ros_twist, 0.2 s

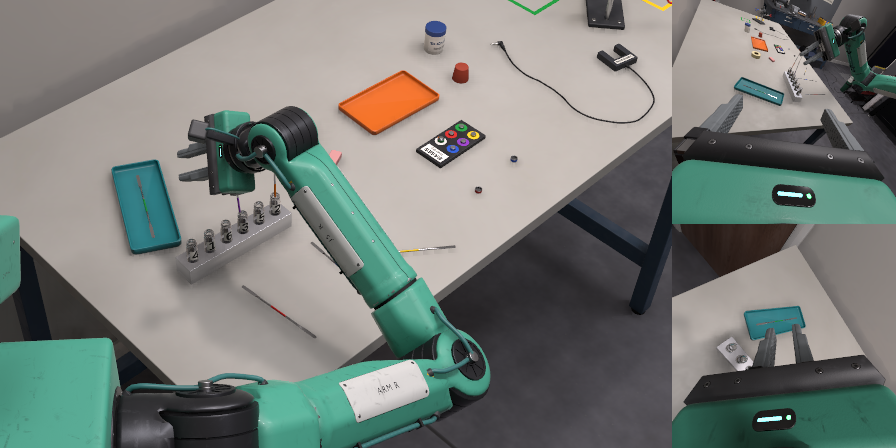R 636 -219 183, 46 64 -61, 78 4 63, 23. L 606 130 226, 26 -93 -27, -93 -31 17, 110. Camera -580 -295 1275, 70 -8 -71, -8 -100 3

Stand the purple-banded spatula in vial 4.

right_twist: {linear: {x: -0.044, y: -0.061, z: -0.006}, angular: {x: 0.45, y: 0.12, z: -0.56}}
right_gripper: {position: 0.026}
left_twist: {linear: {x: 0.000, y: 0.000, z: 0.000}, angular: {x: 0.00, y: 0.00, z: 0.00}}
left_gripper: {position: 0.110}
